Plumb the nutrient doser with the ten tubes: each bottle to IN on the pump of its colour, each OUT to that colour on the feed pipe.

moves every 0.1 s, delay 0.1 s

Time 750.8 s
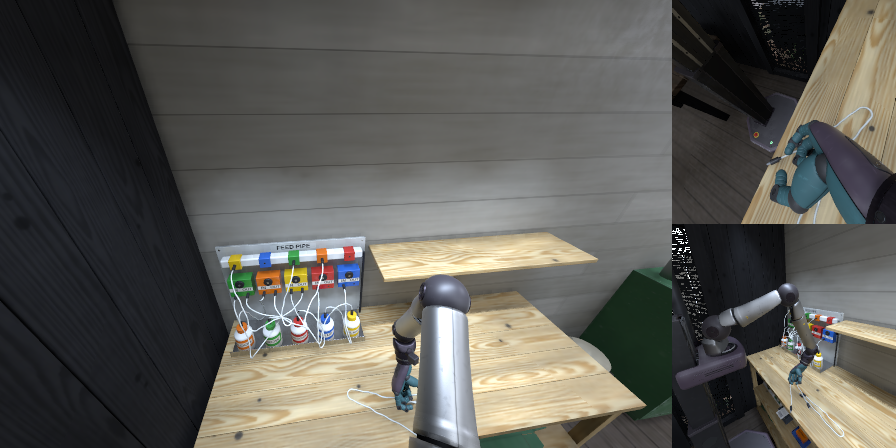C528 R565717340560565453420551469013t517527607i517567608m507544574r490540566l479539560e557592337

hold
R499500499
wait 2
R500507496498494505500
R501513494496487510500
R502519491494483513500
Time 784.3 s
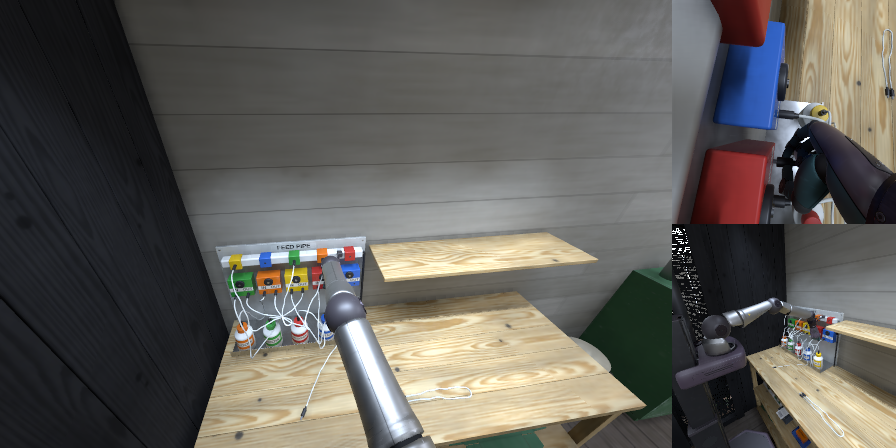C528 R489693446447573543577563489000t511537606i518558608m507545563r490543556l478542550e504609341

R502497498t500499500i500501500
Rt499497500i499503500
Rt500496500i500505499
Rt500497499
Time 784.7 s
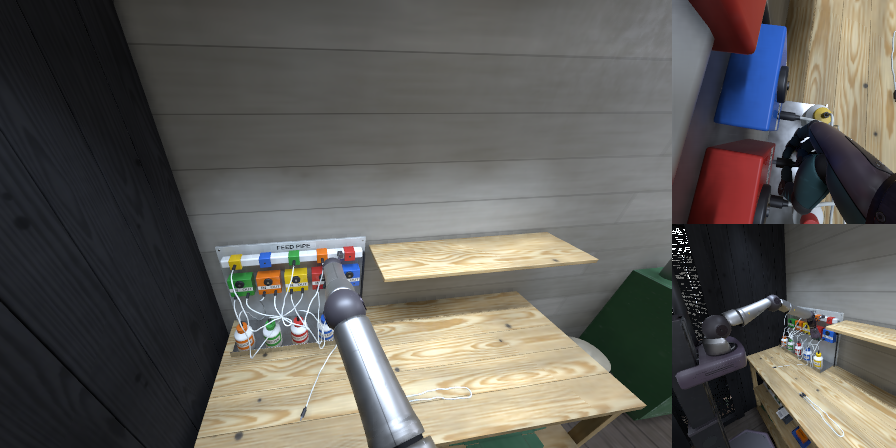C528 R489692445445571544577563494003t511535606i518560609m507545563r490543556l478542550e504605340

hold
Rt503499500m500499505r500498504l500498503
R502500498501499500500t505500501i500499500m500498507r500499503l500499503
R502500494503497501500t505500501m500499508r500498507l501498506
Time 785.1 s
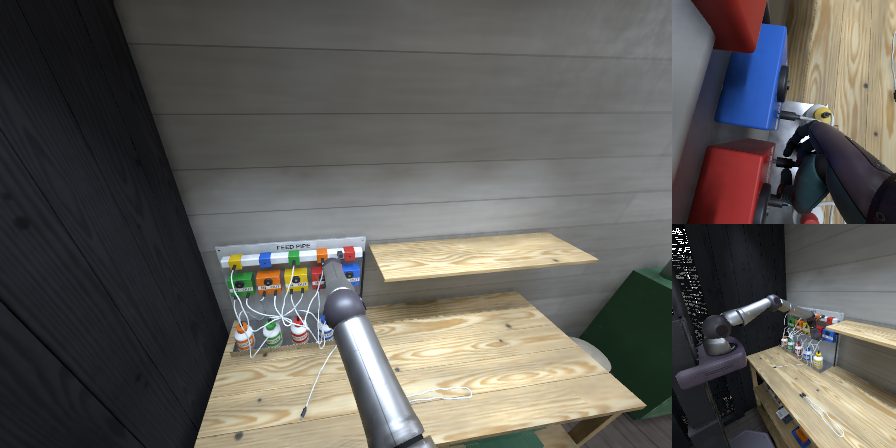C528 R489692445445571544577563494007t511532606i518563608m507545563r490543556l478542551e504605340

R501501490506493501500m500500506r500500504l501499503
R501500487508491501500t502500500m500500505r500499503l501498504
R501500486508491501500r500500502l501499503
R501500490506493501500
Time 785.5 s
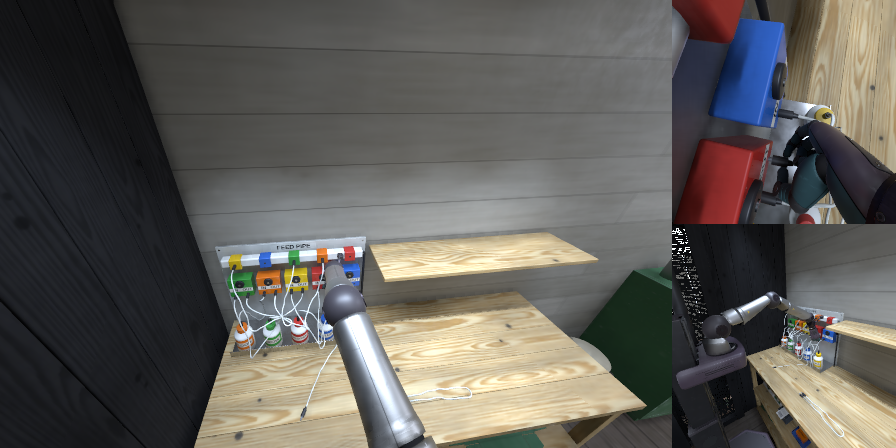C528 R489693443442568544577564502006t516532607i518562608m507544572r490541562l479539556e503600338

Rr500500502l500500502
Rr500500502
hold
Rr500499501
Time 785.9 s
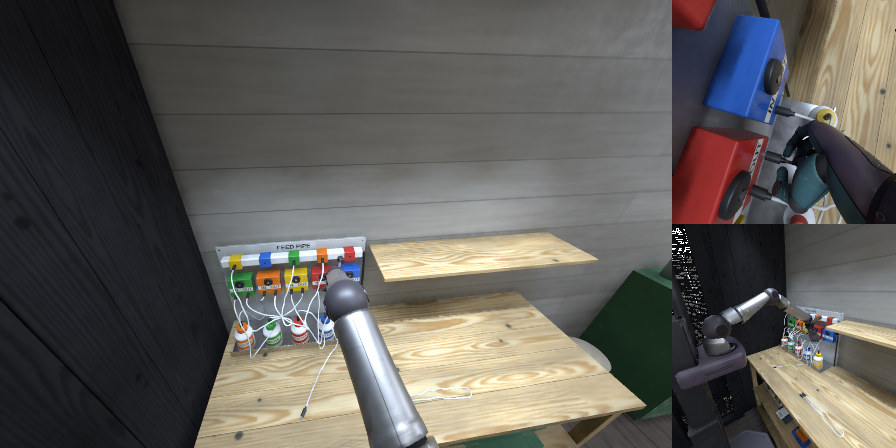C528 R489693441438565544576564510006t517532607i518562608m507543574r490541565l479539559e504596337

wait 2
R502498498
hold
R502498499
R502498499
Rt500505500i500495500
hold
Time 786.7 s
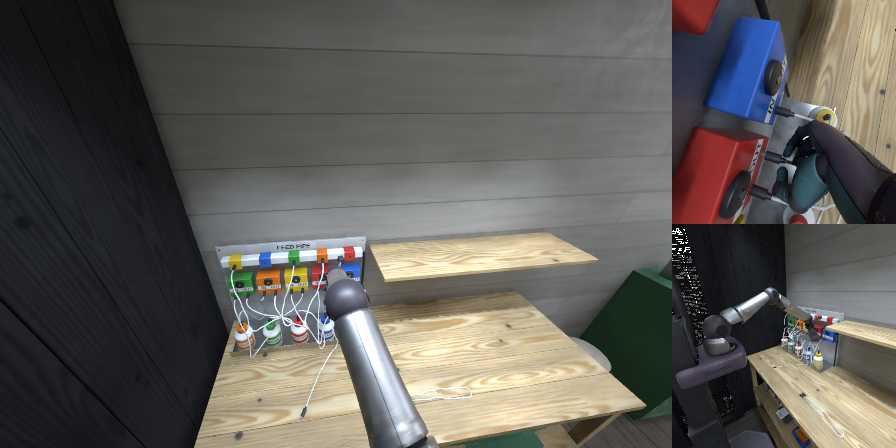C528 R489693441438565544576565510006t517532606i518562608m507543574r490540566l479539559e504595337

Ri500494500
Ri501494500
Ri500500499
Rt501499498i501496497
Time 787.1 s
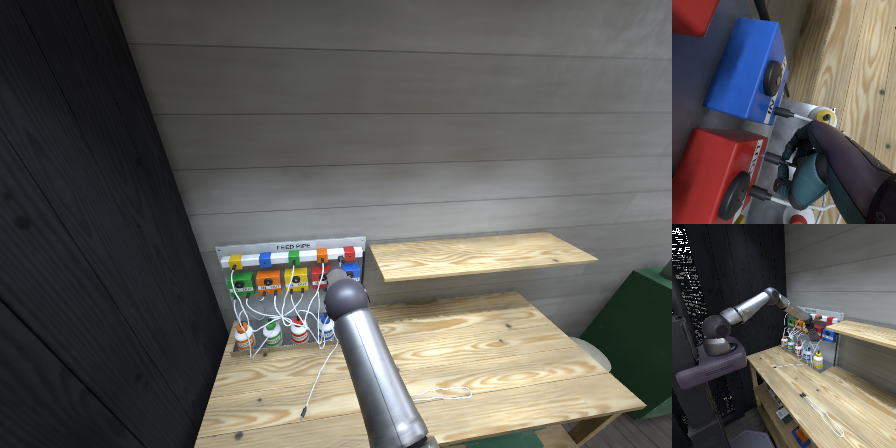C528 R489693441438565544576564510000t517536607i518557609m507543574r490540566l479539559e504595337

Rt501506495i502490493m500500498r500501498l500501498
Rt502513491i503484490m500500497r500500497l501500497
Rt502514492i503485491m500500497l501501497
Rt502512494i503487493m500500497r500500497l501501497
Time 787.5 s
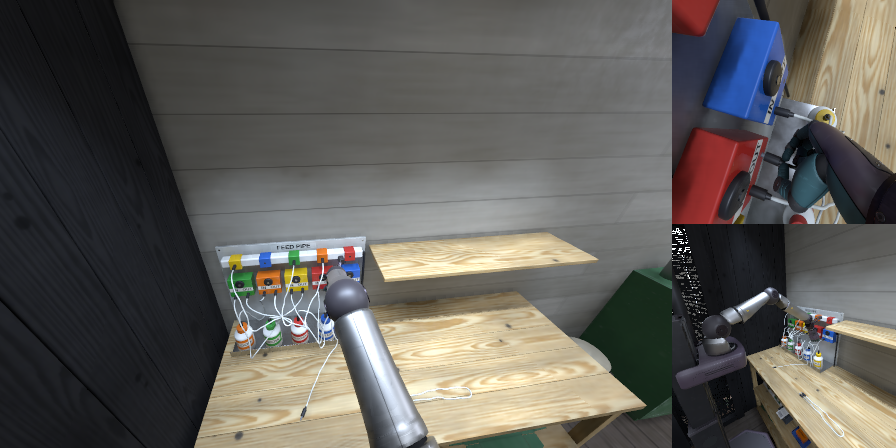C528 R489693441438565544576565510000t518536605i519555607m507543572r490541564l479539558e504595337

Rt502514492i503485491m500500497r500500497
Rt502517490i504484489m500500497l500500498
R500499500500500500500t502518489i504483488m500500497r500500497l500500498
Rm500500497l500500498
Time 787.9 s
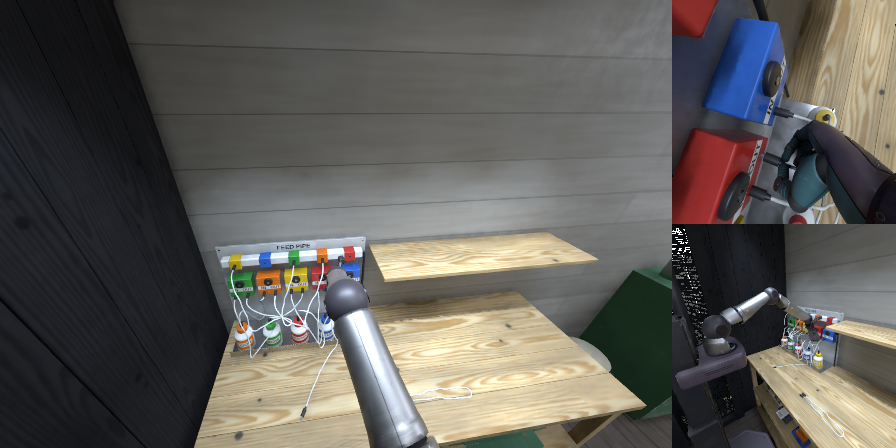C528 R489693441438565544576565510000t518536606i519554608m507543569r491540561l479540555e504595337

Ri504482488m500500497r499501497l500501498
Rm500500497l500501498
Rt504525482i506476480
R500498502t504526480i506475478m500501498r500501499l500501499
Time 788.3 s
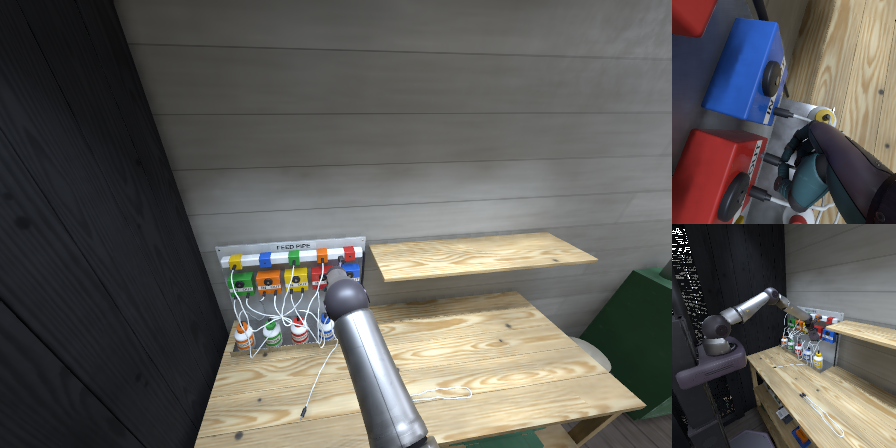C528 R489693441439566544576564510000t517537606i519554608m507544565r490541558l479541552e504595337

R500497505t505527480i507474478
R501497507t505527479i507474477r500501499
R500496510m500501499r500501499
R500496512i507473476
